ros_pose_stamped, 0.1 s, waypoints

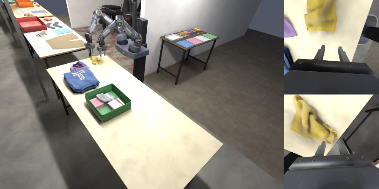R 514 -208 90, 0 0 -100, 63 -78 0, 41. L 450 0 125, 0 0 -100, -100 0 0, 44. Base. Camera 1264 1683 1045, -52 -56 -64, -77 63 8
right_pose: {position: {x: 0.5145, y: -0.2078, z: 0.0896}, orientation: {x: -0.943, y: -0.333, z: 0.002, w: 0.001}}
right_gripper: {position: 0.0413}
left_pose: {position: {x: 0.4503, y: 0.0004, z: 0.1249}, orientation: {x: -0.707, y: 0.707, z: -0.001, w: 0.002}}
left_gripper: {position: 0.0445}
base: {forward: 0.0000, left: 0.0000, turn_left: 0.000}

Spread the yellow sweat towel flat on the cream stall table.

right_pose: {position: {x: 0.5145, y: -0.2078, z: 0.0746}, orientation: {x: -0.945, y: -0.328, z: 0.001, w: 0.001}}
left_pose: {position: {x: 0.4497, y: 0.0009, z: 0.1247}, orientation: {x: -0.713, y: 0.701, z: 0.001, w: 0.001}}
base: {forward: -0.0001, left: -0.0006, turn_left: 0.000}
